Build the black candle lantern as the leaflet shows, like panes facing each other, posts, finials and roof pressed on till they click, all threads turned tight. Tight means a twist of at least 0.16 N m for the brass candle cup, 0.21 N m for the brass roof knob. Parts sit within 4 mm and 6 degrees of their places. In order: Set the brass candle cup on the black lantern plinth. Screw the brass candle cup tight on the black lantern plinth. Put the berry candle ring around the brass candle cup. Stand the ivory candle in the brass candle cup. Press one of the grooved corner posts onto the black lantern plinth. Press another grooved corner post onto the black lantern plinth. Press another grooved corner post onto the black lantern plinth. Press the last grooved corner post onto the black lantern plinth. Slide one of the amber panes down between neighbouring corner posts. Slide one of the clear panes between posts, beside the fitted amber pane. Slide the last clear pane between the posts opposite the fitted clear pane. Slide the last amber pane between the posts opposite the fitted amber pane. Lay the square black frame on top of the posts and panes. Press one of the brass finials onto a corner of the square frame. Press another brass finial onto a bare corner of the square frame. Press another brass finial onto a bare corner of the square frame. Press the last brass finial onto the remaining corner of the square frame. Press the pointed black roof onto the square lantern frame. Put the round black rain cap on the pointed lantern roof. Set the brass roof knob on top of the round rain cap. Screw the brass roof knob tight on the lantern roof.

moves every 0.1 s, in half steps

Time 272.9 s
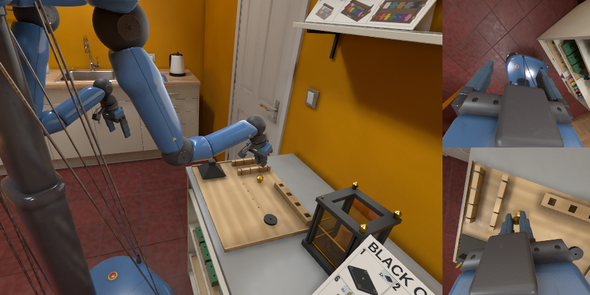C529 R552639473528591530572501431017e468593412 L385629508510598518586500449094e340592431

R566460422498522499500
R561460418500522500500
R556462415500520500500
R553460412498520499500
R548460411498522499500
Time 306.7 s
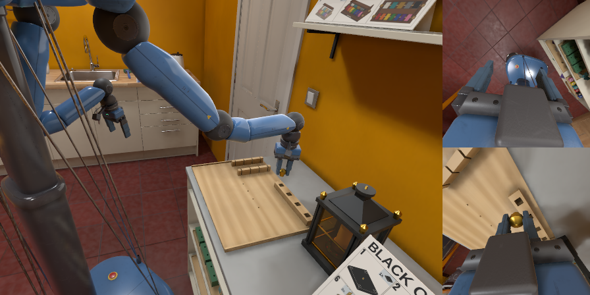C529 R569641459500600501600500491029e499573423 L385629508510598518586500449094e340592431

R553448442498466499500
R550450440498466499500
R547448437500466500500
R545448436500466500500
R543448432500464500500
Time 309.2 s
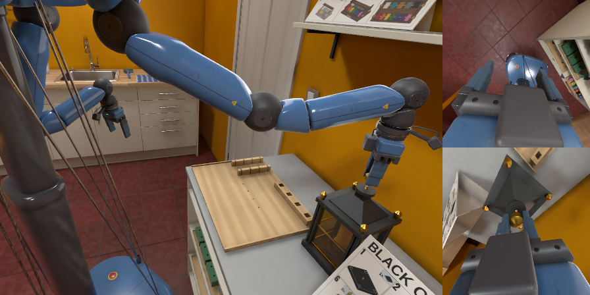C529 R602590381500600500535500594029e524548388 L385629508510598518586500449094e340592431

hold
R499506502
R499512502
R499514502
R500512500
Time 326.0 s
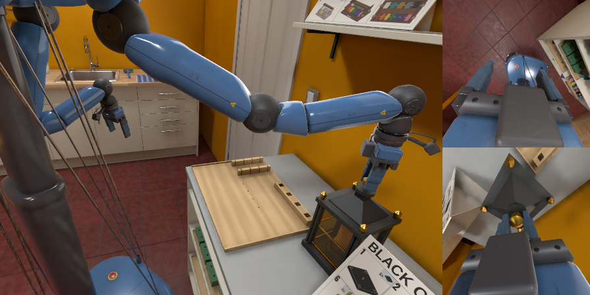C529 R602593381500600500530500595029e524549388 L385629508510598518586500449094e340592431

hold
R499500502500508500500
R499500502500544500500
R500500500500582500500
R500500500500598500500
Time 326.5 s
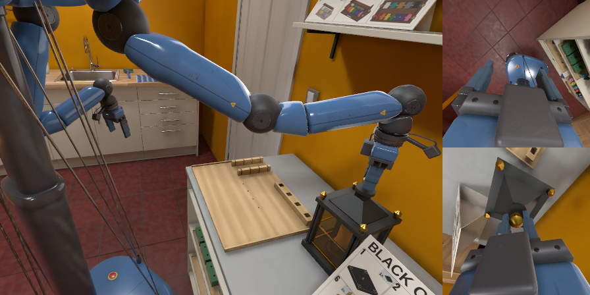C529 R602593381500600500559500581029e524549388 L385629508510598518586500449094e340592431

R500500500500602500500
R500500500500602500500
R499500502500600500500
R500500503500602500500
R502500501500602500500
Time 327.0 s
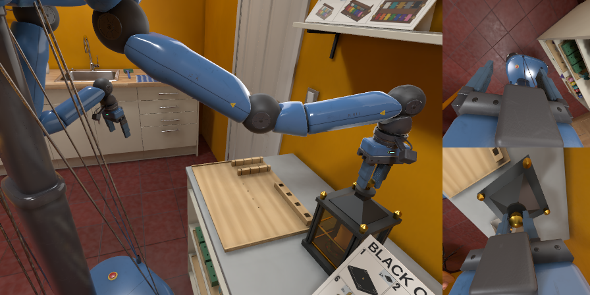C529 R602593381500600500600500497029e524549388 L385629508510598518586500449094e340592431

R502500501500602500500
R502500501500602500500
R502500501500602500500
R502500501500602500500
R502500501500602500500
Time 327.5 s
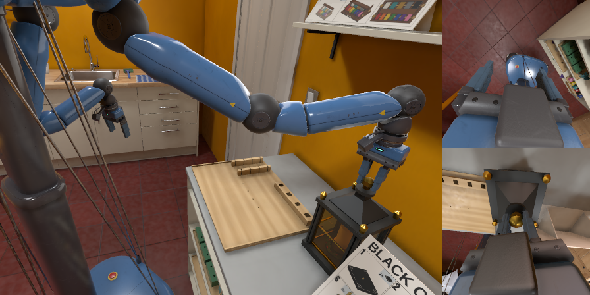C529 R602594381500600500554500416029e524549388 L385629508510598518586500449094e340592431

R502500501500602500500
R502500501500602500500
R503500500500602500500
R503500500500602500500
R503500500500602500500
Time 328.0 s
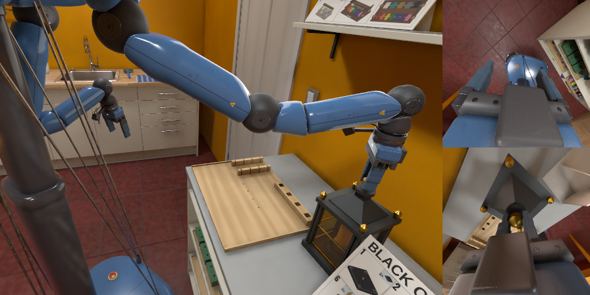C529 R602594381500600500460500408029e524549388 L385629508510598518586500449094e340592431

R503500500500602500500
R503500500500602500500
R501500498500602500500
R501500498500602500500
R501500498500602500500
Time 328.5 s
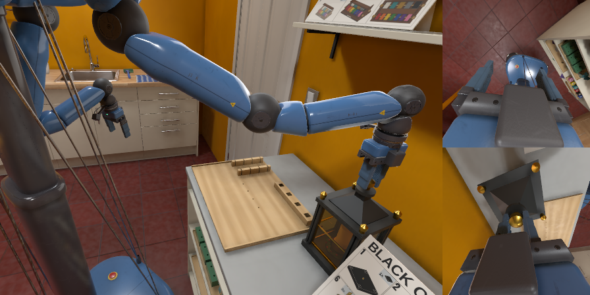C529 R602594381500600500402500482029e524549388 L385629508510598518586500449094e340592431

R501500498500602500500
R501500498500602500500
R500500500500600500500
R500500500500602500500
R500500500500602500500
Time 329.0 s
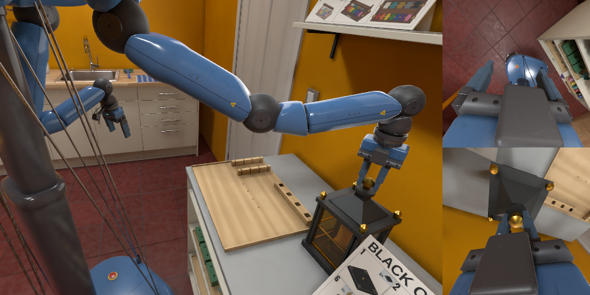C529 R602594381500600500430500571029e524549388 L385629508510598518586500449094e340592431

R500500500500602500500
R500500500500594500500
R498500499500558500500
R498498499500520500500
hold
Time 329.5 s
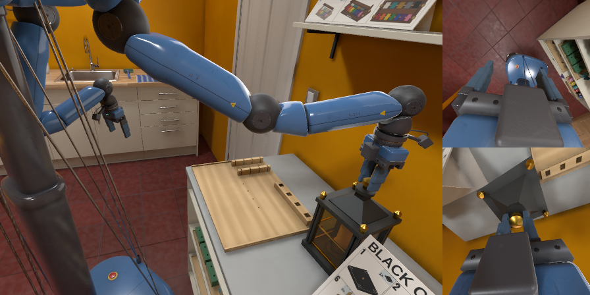C529 R602594381500600500487500599029e524549388 L385629508510598518586500449094e340592431

hold
hold
hold
R500498500500500500510
R500498500500500500509
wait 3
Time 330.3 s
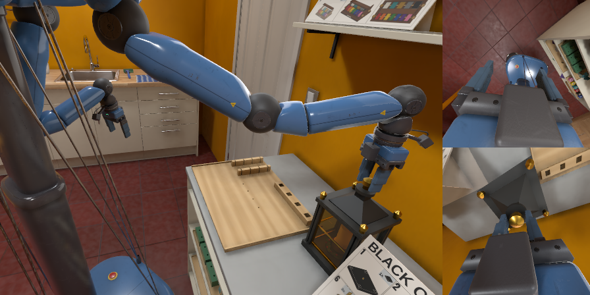C529 R602593381500600500487500599038e524549388 L385629508510598518586500449094e340592431

hold
R499500502500476500500
R499500502500436500500
R500500500500408500500
R498500499500400500500
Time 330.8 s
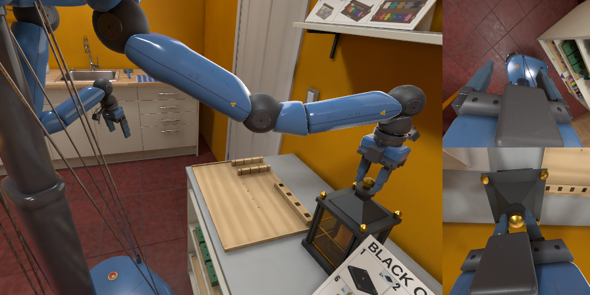C529 R602594381500600500448500585038e524549388 L385629508510598518586500449094e340592431

R498500499500398500500
R500500500500398500500
R500498500500398500500
R500498500500398500500
R500500500500398500500
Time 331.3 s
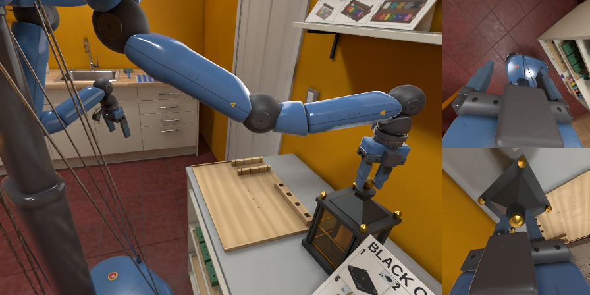C529 R602594381500600500400500495038e524549388 L385629508510598518586500449094e340592431

R500500500500398500500
R500500500500398500500
R498500499500400500500
R498500499500398500500
R500498500500398500500
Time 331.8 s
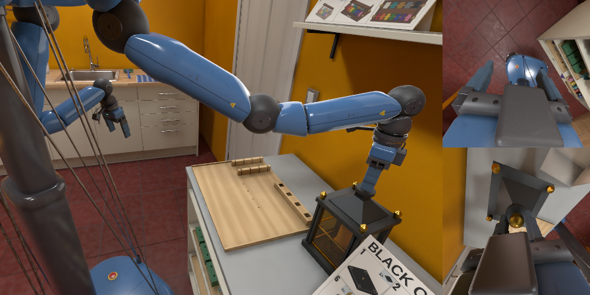C529 R602594381500600500448500414038e523549388 L385629508510598518586500449094e340592431

R500498500500398500500
R500500500500398500500
R500500500500398500500
R500498500500398500500
R500498500500398500500
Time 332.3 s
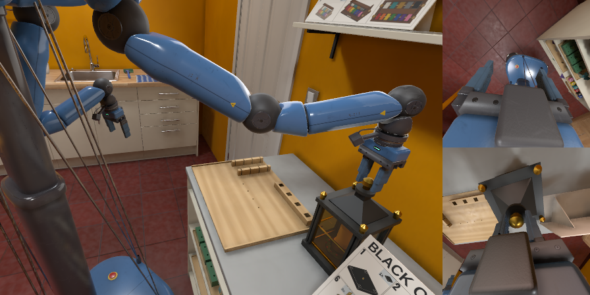C529 R602594381500600500542500409038e524549388 L385629508510598518586500449094e340592431

R499500502500400500500
R499500502500400500500
R500500500498398499500
R500498500498398499500
R498498499500398500500
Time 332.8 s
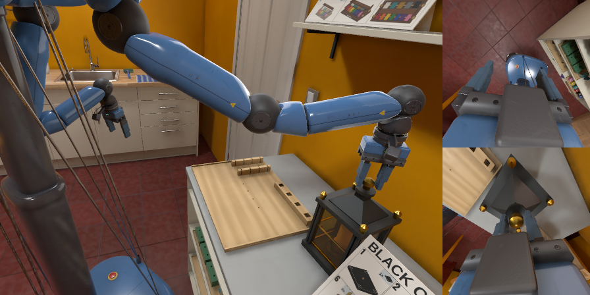C529 R602594381500600500599500483038e524549388 L385629508510598518586500449094e340592431

R498500499500398500500
R500500500500398500500
R500500500500398500500
R500498500500398500500
R500500500500400500500
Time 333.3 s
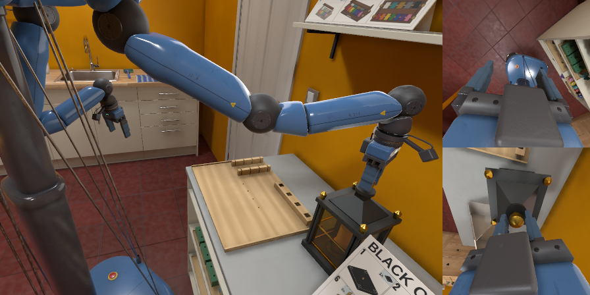C529 R602594381500600500569500572038e524549388 L385629508510598518586500449094e340592431

R500500500500398500500
R500498500500422500500
R500498500500464500500
hold
hold
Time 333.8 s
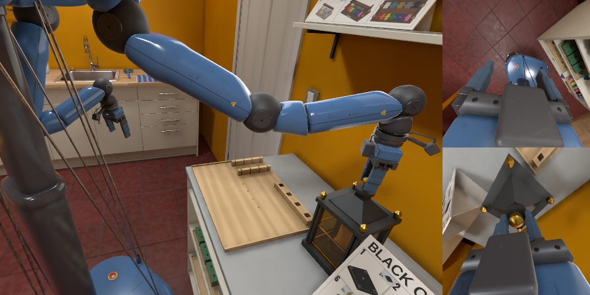C529 R602594381500600500530500595038e524549388 L385629508510598518586500449094e340592431

R498500499501500498462
hold
hold
hold
hold
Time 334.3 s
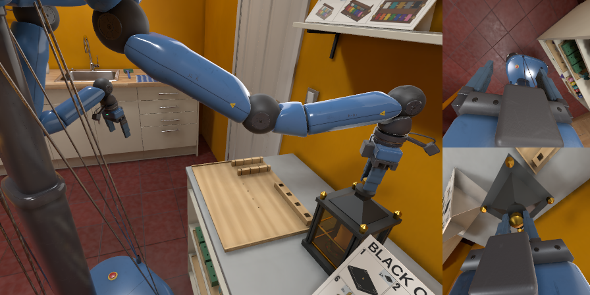C529 R602594381500600501530499595029e523549388 L385629508510598518586500449094e340592431

hold
R500500500499524502500
R500500500499564502500
R500500500500592500500
R500500500500602500500
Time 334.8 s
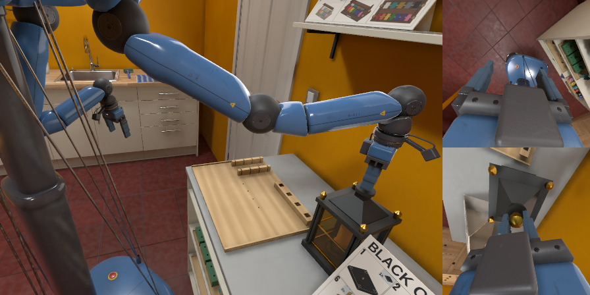C529 R602594381500600500574500568029e524549388 L385629508510598518586500449094e340592431

R500500500500602500500
R500500500500600500500
R500500500500600500500
R500500500500602500500
R500500500500602500500
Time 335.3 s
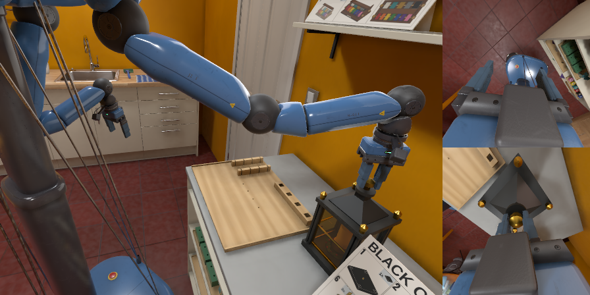C529 R602594381500600500599500487029e523550388 L385629508510598518586500449094e340592431

R500500500500602500500
R500500500500602500500
R500500500502602501500
R500500500502602501500
R500500500500602500500
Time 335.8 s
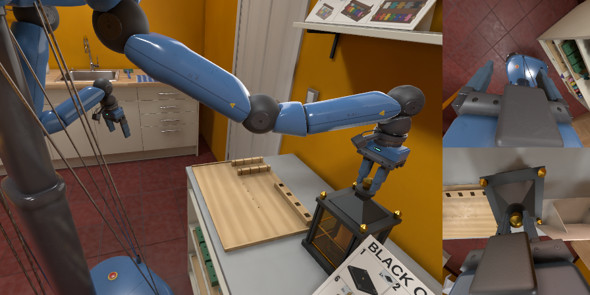C529 R602594381500600500536500407029e523550388 L385629508510598518586500449094e340592431

R500500500502602501500
R500500500502602501500
R500500500501602498500
R500500500501602498500
R500500500500602500500
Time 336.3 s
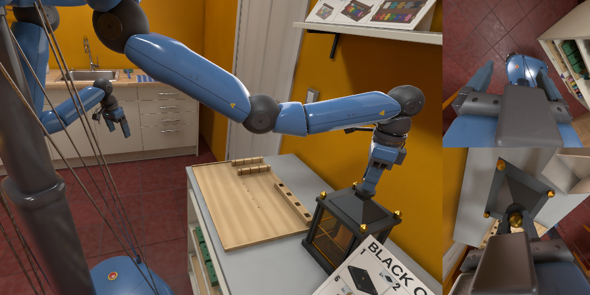C529 R602594381500600500451500413029e523550388 L385629508510598518586500449094e340592431

R500500500500602500500
R500500500501602498500
R500500500501602498500
R500500500501602498500
R500500500501602498500
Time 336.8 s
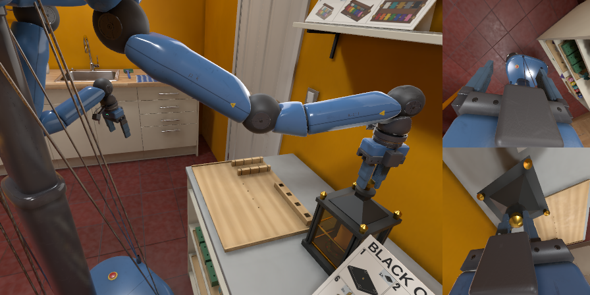C529 R602594381500600500400500501029e523549388 L385629508510598518586500449094e340592431

R500500500501602498500
R500500500501602498500
R500500500501602498500
R500500500500602500500
R500500500500602500500
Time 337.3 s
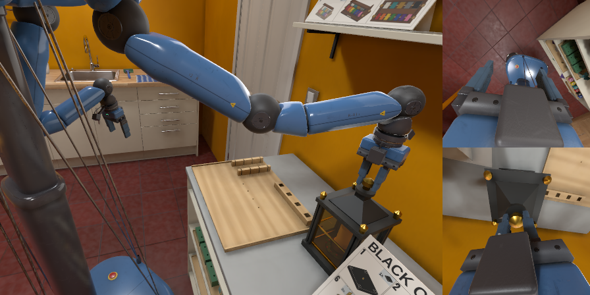C529 R602594381500600500437500578029e524549388 L385629508510598518586500449094e340592431

R500500500500602500500
R500500500500580500500
R500500500500538500500
hold
hold
R500500500500500500510
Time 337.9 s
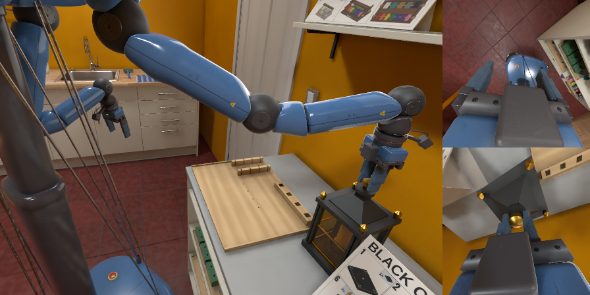C529 R602594381500600500488500599029e524549388 L385629508510598518586500449094e340592431

R500500500500500500509
hold
hold
R500498500500492500500
R500498500500454500500
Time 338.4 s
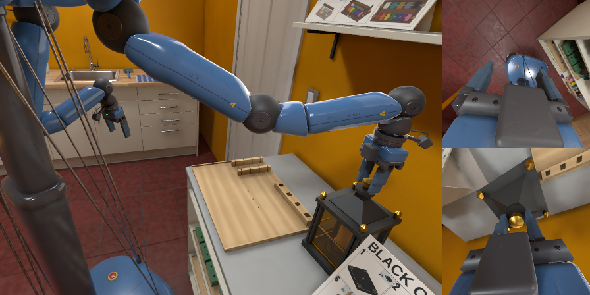C529 R602594381500600500485500599039e524549388 L385629508510598518586500449094e340592431

R499498502500414500500
R499500502500396500500
R500500500500392500500
R500500500500392500500
R500498500500392500500
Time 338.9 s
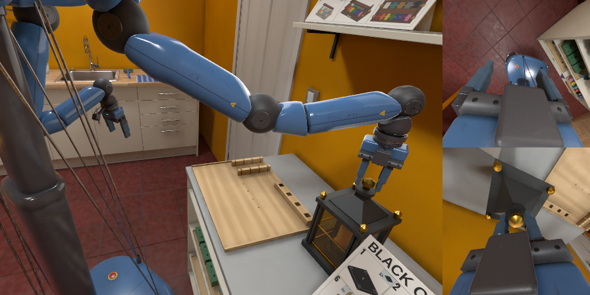C529 R602594381500600500411500546038e524549388 L385629508510598518586500449094e340592431

R498498499500394500500
R498498499500394500500
R500500500500394500500
R500500500500392500500
R500500500500392500500
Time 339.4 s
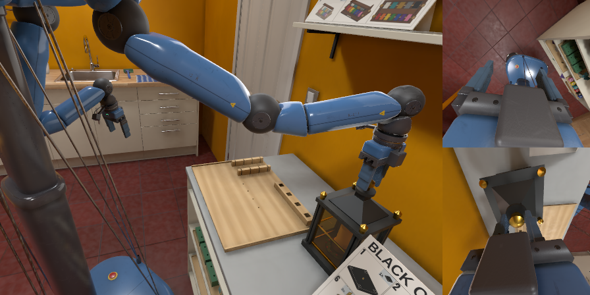C529 R602594381500600500414500449038e524549388 L385629508510598518586500449094e340592431

R500500500500392500500
R500500500500392500500
R500498500500394500500
R498498499500394500500
R498500499500400500500
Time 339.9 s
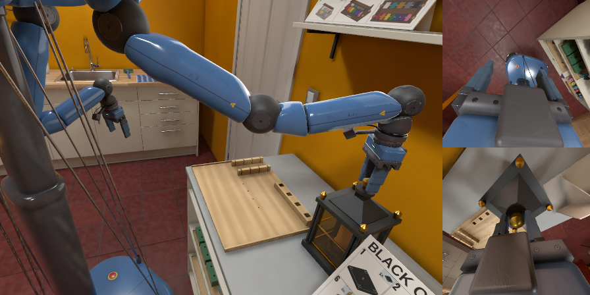C529 R602594381500600500500500400038e523549388 L385629508510598518586500449094e340592431

R500500500500438500500
hold
hold
R500500500500500500462
hold
